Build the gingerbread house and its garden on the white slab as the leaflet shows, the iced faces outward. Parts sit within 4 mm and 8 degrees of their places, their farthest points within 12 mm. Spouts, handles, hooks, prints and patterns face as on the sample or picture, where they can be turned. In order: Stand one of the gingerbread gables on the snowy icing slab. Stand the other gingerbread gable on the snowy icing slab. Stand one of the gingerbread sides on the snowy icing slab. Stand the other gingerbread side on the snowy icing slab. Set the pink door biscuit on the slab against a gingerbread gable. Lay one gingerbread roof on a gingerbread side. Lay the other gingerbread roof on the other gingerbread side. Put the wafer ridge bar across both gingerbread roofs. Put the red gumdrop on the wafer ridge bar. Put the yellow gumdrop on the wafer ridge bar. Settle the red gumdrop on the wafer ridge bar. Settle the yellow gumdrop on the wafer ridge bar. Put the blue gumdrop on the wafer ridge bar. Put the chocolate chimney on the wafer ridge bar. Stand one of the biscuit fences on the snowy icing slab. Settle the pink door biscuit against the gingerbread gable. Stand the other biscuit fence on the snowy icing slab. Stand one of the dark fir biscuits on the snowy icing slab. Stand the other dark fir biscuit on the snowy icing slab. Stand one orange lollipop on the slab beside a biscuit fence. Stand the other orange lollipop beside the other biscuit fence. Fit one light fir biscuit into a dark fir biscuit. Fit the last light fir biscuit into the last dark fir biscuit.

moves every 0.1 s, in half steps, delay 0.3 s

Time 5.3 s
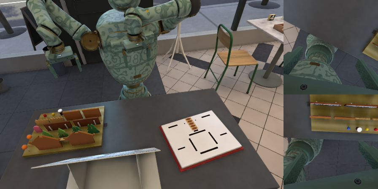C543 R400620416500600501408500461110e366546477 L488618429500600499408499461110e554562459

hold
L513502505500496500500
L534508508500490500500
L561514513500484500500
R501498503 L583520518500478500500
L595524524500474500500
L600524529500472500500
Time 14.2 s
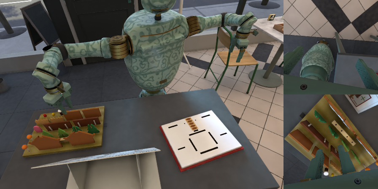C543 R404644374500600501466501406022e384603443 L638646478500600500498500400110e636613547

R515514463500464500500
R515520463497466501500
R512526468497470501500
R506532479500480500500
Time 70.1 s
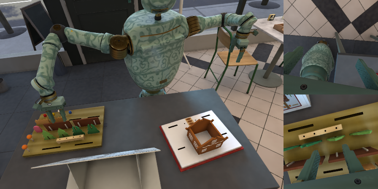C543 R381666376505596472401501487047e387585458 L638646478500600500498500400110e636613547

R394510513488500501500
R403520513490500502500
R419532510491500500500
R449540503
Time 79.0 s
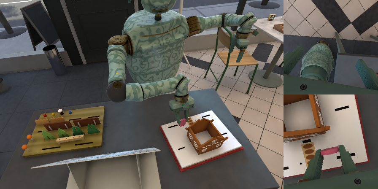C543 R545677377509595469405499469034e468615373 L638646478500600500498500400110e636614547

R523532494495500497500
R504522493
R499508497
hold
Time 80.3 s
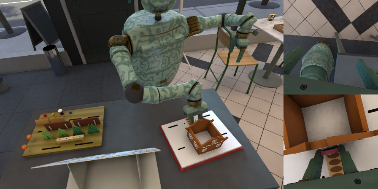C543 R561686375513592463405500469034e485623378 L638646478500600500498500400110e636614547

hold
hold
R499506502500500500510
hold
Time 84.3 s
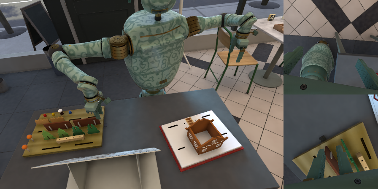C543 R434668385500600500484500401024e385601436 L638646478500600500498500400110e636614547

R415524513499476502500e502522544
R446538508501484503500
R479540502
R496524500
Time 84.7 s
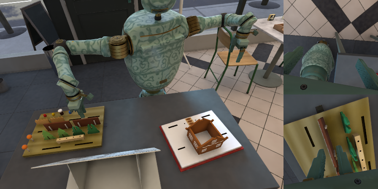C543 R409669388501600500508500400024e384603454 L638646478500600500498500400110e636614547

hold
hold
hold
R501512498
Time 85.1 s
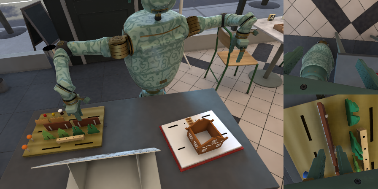C543 R404675389500600500513500401024e384606457 L638646478500600500498500400110e636614547

R501526498
R502534501
R502532501e500518500
R500518500e500514500
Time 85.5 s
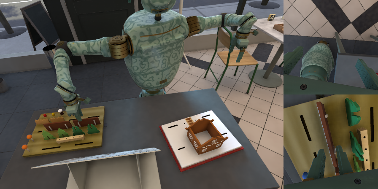C543 R404676389500600500513500401024e384606457 L638646478500600500498500400110e636614547

hold
hold
hold
R500500500500498500483
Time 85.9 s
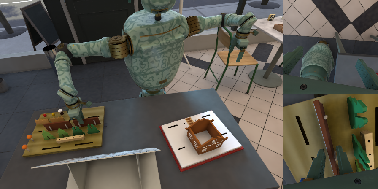C543 R405682389500600500513500401024e384609456 L638646478500600500498500400110e636614547

hold
hold
hold
hold
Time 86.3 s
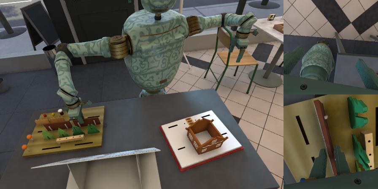C543 R405682389500600500514500401007e384609456 L638646478500600500498500400110e636614547

hold
R500482500
R502464501
R504452500500502500500
R517448497499506497500
R551456492502514496500e498486481
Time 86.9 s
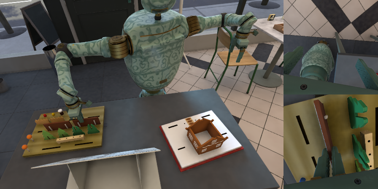C543 R405681389500600500514500401007e384608456 L638646478500600500498500400110e636614547

R588470487503524495500
R608478483504528493500
R612480483505528489500
R614480484506528488500e507498420
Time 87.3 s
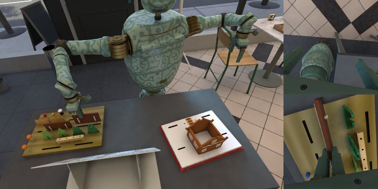C543 R410671388501600500508500400007e384604455 L638646478500600500498500400110e636614547

R611480485507528486500e515506418
R612478483508526484500e517506419
R614480484510526485500e523508415
R614478484511526483500e528510415
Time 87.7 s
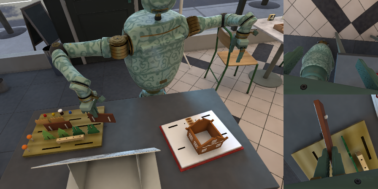C543 R433666385508600503487504401007e385601440 L638646478500600500498500400110e636614547

R613480486511526483500
R614476484511524483500
R614478484512524481500
R615478482514526482500
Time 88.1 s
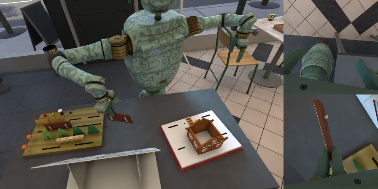C543 R457662382519598508469513406007e390603421 L638647478500600500498500400110e636614547

R614478484515526483500
R614476484515524483500
R615476482514524485500
R615476482514524485500
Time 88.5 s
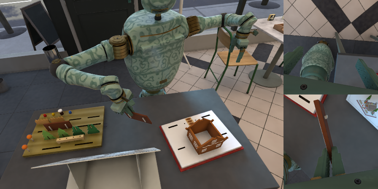C543 R482657378532594512455526415007e399605404 L638646478500600500498500400110e636614547

R612478483517524484500e568500447
R610476482517522484500
R613476481517522484500
R613476481519522485500
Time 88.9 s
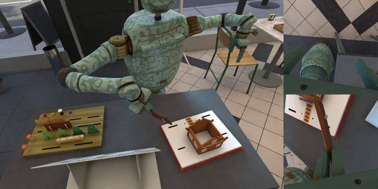C543 R506653375544589516444541428007e414607389 L638646478500600500498500400110e636614547

R612476483521522486500
R610476482521522486500
R613478481521522486500
R611478481521520486500
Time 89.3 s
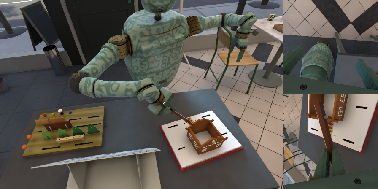C543 R528649372554582520439554442007e430608379 L638646478500600500498500400110e636614547

R608484481520520488500
R597508482519518489500
R578536484514514489500
R547560488508510493500
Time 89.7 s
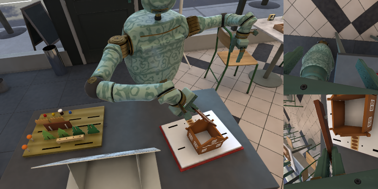C543 R555643369565572525437569464007e449610374 L638646478500600500498500400110e636614547

R520572492
R505566494e506530505
R499550497
R498526499
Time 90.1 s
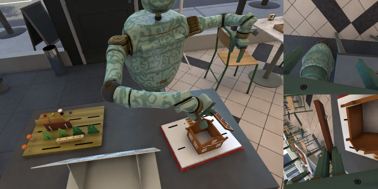C543 R572649366572565526439576479007e463616373 L638647478500600500498500400110e636614547

R498510499500500500500
hold
hold
R497506501
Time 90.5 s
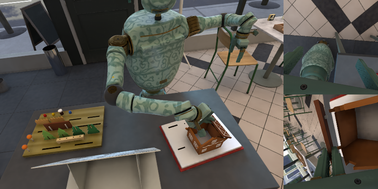C543 R572660366572564525439577480007e464621374 L638646478500600500498500400110e636614547

R496514500
R494516499
R492512498
R494512499
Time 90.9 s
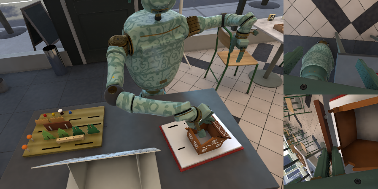C543 R572661366572564525439577480007e464622374 L638646478500600500498500400110e636614547

R496510500
hold
hold
hold
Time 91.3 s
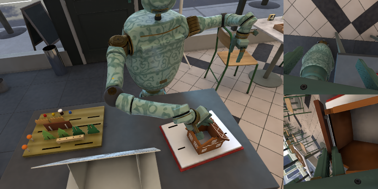C543 R571664365572564525439577480007e463624375 L638646478500600500498500400110e636614547

R500500500500500500510
hold
hold
hold
hold
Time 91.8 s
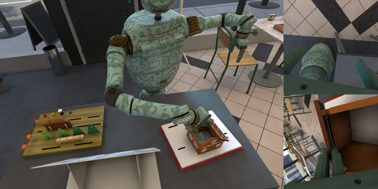C543 R571665365572564525439577480015e463624375 L638646478500600500498500400110e636614547

hold
R489488499
R480478494
R479470494
R479466496500502500500
R462466501503506508500
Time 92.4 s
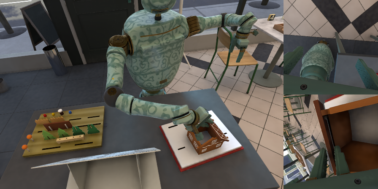C543 R571665365572564525439577480017e462624375 L638647478500600500498500400110e636614547

R439472505505510516500
R414488510509516522500
R397502512510520528500
R389508511510520530500
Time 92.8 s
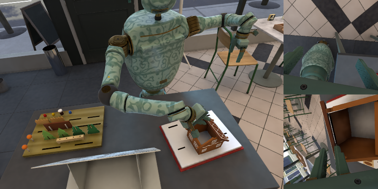C543 R564658364571566524437575482017e456619374 L638647478500600500498500400110e636614547

R389510511510522530500e426460518
R388510512510522530500
R388510512509522531500
R388510512507524530500
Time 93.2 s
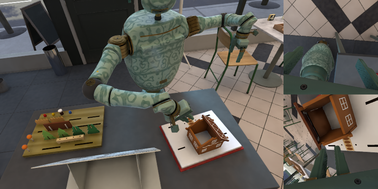C543 R544657366561577519422563495017e441611376 L638646478500600500498500400110e636614547

R388510512505524530500
R386508511504524531500
R385508510502524530500
R384508512500524531500
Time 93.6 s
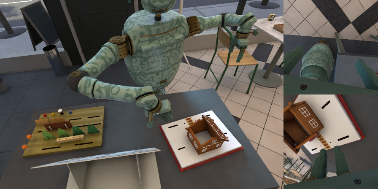C543 R520659368547587514412545513017e425605381 L638646478500600500498500400110e636614547

R384510512499522533507
R382508511497522532500
R380508510497522532500
R379508512494522533500
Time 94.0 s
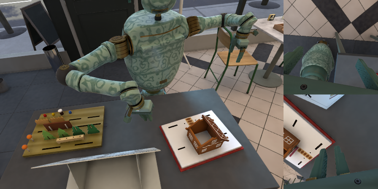C543 R496661371529595509408525530017e412603391 L638646478500600500498500400110e636614547

R381506513494522533500
R382506511493524530500
R382506511494526529500
R381506513493526526500
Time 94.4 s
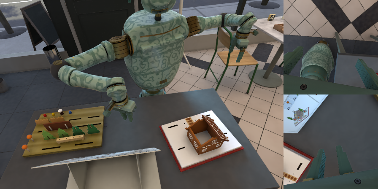C543 R471662373508600503411506545024e401604402 L638646478500600500498500400110e636614547

R381504513493526526500e466514570
R381504513492528525500e468514571
R384504512491530522500e473514574
R385504513490532520500e477512576
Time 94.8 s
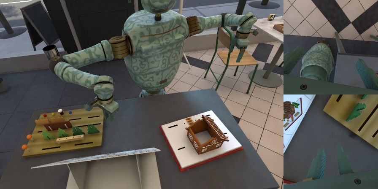C543 R446663376488599498421492560024e392606416 L638646478500600500498500400110e636614547

R385504513488532519500e482512574
R385504513486532518500e489510571
R387504514486532518500e492514568
R387504514485532517500e497518563
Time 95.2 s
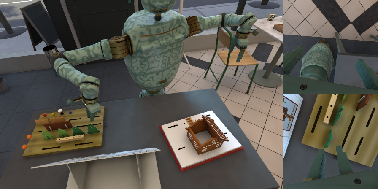C543 R421664378473596496438485577024e386609433 L638646478500600500498500400110e636614547

R388502512485532517500e499522558
R387502514483530516500e503520551
R390504513482530518500e504524549
R399518513483526516500e506526537
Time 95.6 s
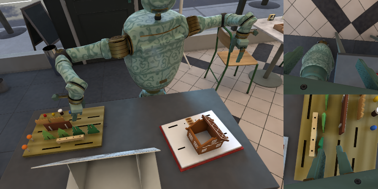C543 R398665381460592494459488591024e384613447 L638647478500600500498500400110e636614547

R416534511486522513500e507530526 Le500504500
R447540507491514509500e506522514
R479540502e504518505
R493524501
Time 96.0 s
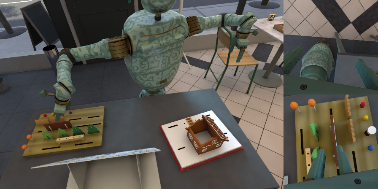C543 R375667383449586493481497598024e385618457 L638646478500600500498500400110e636614547

hold
R499500502
hold
hold
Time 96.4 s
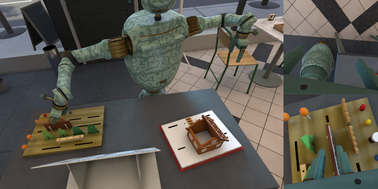C543 R368675384446584493487500599024e386622459 L638646478500600500498500400110e636614547

hold
R500512500
R500526500
R500532500
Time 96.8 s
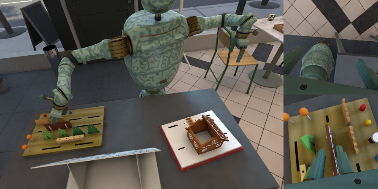C543 R368675384445584493487500599024e386622459 L638646478500600500498500400110e636614547

R500530500
R500518500
hold
hold
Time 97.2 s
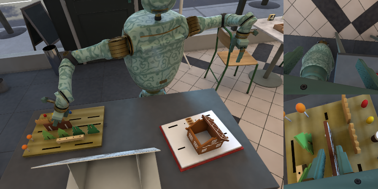C543 R368680384445583493487500599024e386622459 L638646478500600500498500400110e636614547

R500500500500500500483
hold
hold
hold
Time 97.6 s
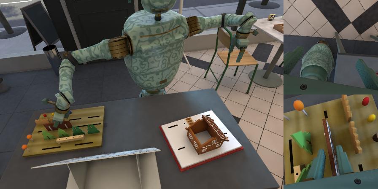C543 R368682384445584493487500599024e386623458 L638646478500600500498500400110e636614547

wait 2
R500482500e501502503
R500464500e501500503
R500450500
R500438500
R504418500e493474501
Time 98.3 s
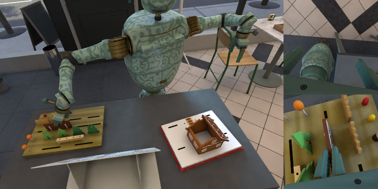C543 R368681384445583493487500599007e386623459 L638646478500600500498500400110e636614547

R514402498504496497500e494472495 Le500502500
R540410496509488491500e493464487
R570430491512480486500e492458476
R587452488516474481500e493458465
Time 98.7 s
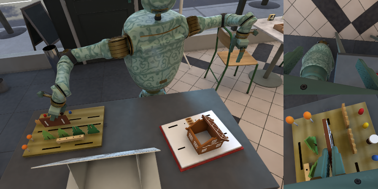C543 R369667384446584493487500599007e386619459 L638646478500600500498500400110e636614547

R594466488517472480500e495464461
R596474488515472479500e497470458 Le501494503
R599480488515470479500e500476453
R599482488515470479500e500480451
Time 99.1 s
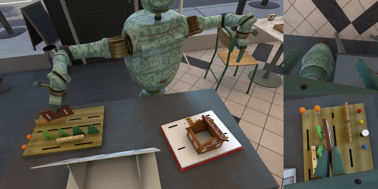C543 R382651383455589493473494596007e384611455 L638646478500600500498500400110e636614547

R598486489514470478500
R598492489512470477500
R599494488509468478500
R599496488509468478500e511502443
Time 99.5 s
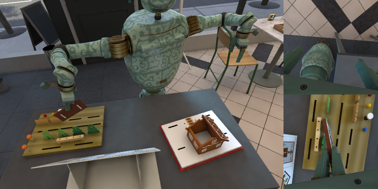C543 R402646380470595495452489587007e384605445 L638646478500600500498500400110e636613547

R599500488508466480500e513508439
R599504488506464483500e516506438
R599504490507464486500
R598510489505464489500
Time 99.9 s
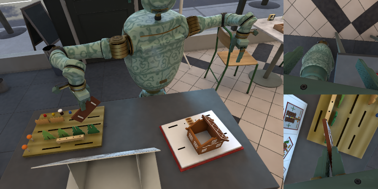C543 R420645378484599497434492575007e386604434 L638646478500600500498500400110e636613547

R597512487504462493500
R594514488503462495500
R591514488500462496500
R591516488499460497500
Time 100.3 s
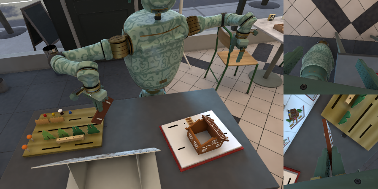C543 R444646375496600500414497552007e390604420 L638646478500600500498500400110e636613547

R591516488498460499500
R593514489498462499500
R594514488497462501500
R592514487496462503500
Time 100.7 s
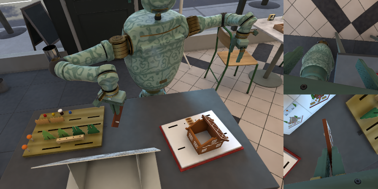C543 R464649373499600501403498525007e400603404 L638646478500600500498500400110e636613547

R595514486495462504500
R600512484490464506500e598498440
R603512483486468511500
R600508480478474516500
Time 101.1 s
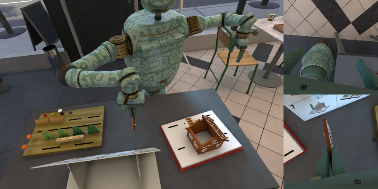C543 R484653370497600499400497497007e415604388 L638646478500600500498500400110e636613547

R596504479473478518500
R591500479470482518500
R589498480468486519500
R587498479468488519500
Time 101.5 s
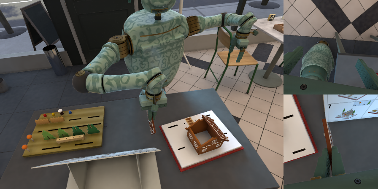C543 R505655366490599488404487474007e438603376 L638646478500600500498500400110e636613547

R587496479469490520500
R586496481470490523500e622494516
R584494480470490523500
R586494481469488525500
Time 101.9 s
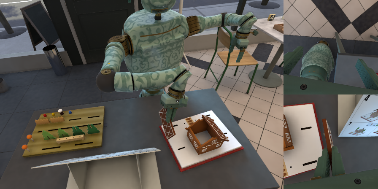C543 R524655362479591465411467468007e464600373 L638646478500600500498500400110e636613547

R586492481468488524500
R583498482470490523500
R574504482474492520500
R548518489482494513500
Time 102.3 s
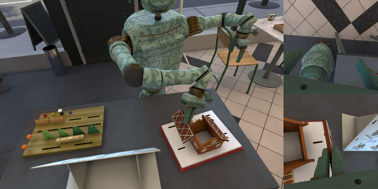C543 R543655358467577445422445470007e491599378 L638646478500600500498500400110e636613547

R521530495490496506500
R504522497
R501508498
hold
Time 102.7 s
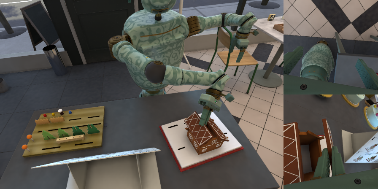C543 R558656355460561431433430477007e510605388 L638647478500600500498500400110e636613547

hold
R498506499e498512499
R500512500
R502516501
